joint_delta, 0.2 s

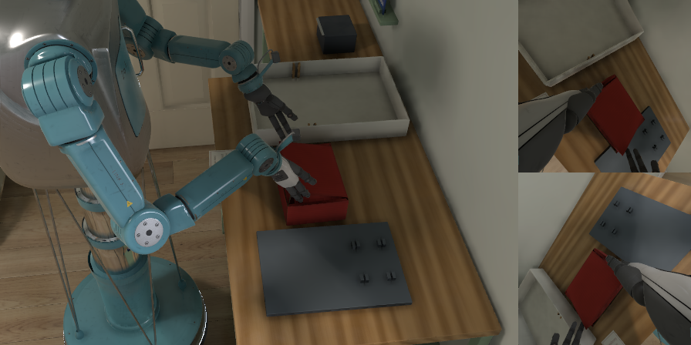R joints 18 20 -32 97 35 -63 124, 476 -58 982, 29 89 -34, 31 -42 -85, 30, tips 56 104 75, 27 143 97, 4 154 102. L joints 18 15 -34 97 29 -64 130, 474 29 982, 33 -88 -34, -28 -44 85, 29, tips 55 -104 74, 27 -143 97, 4 -153 102. Torso joints 480. Base. Camera 259 -1086 2049, 9 68 -73, 99 -12 1

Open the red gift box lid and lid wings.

R502491496498490498505499t500500500i500499501m500499501 L502491496496491499504499t500500501i500500500m500500500 B500500500
